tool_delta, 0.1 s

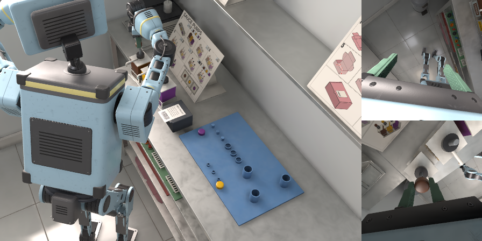R -194 1345 1663, 1 100 0, 2 0 -100, 33. L -561 1170 1469, 0 100 0, 97 0 -22, 110. Base. Camera 1578, 1 76 65, 100 -1 0

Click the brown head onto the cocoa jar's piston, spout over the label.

R503499512500500500467 L500500500 B500500500
